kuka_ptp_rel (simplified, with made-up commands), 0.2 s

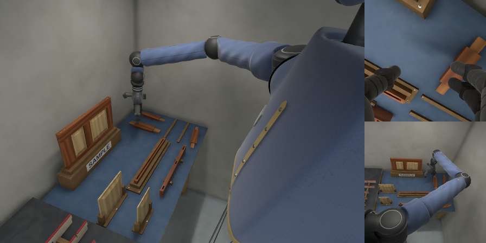R joints 71 58 -87 79 -75 -4 173, 772 -555 179, -2 6 -100, 44 -90 -6, 82, tips 0 -53 177, 15 52 178, -15 52 178. Torso joints 931. Base. Camera 243 470 972, 19 -80 -58, -95 -30 11

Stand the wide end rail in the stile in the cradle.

PTP_REL {A1 -5.88, A2 -1.55, A3 7.98, A4 -7.14, A5 -1.69, A6 -2.86, A7 -0.06}
GRIP(82.6)
SET_torso({t1 -0.9})
